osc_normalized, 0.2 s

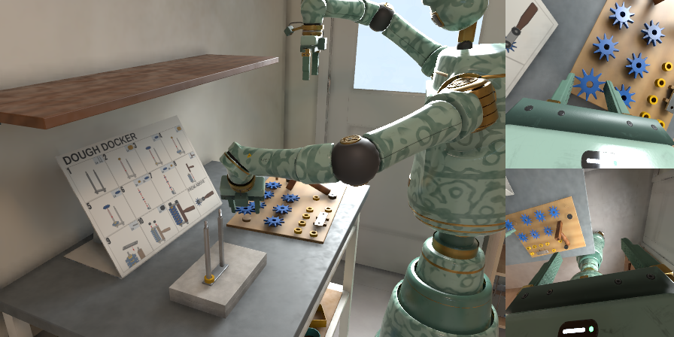R 495 -120 361, 0 0 -100, 0 -100 0, 110. L 564 288 49, 14 -50 -85, -96 -26 0, 55. Base. Camera 179 1216 552, 34 -87 -36, -93 -36 -1

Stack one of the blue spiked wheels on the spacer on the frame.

[0.000, 0.000, 0.000, 0.000, 0.000, 0.000, -1.00, -0.025, 0.164, 0.190, 0.004, -0.003, 0.139, 0.19, 0.000, 0.000, 0.000]
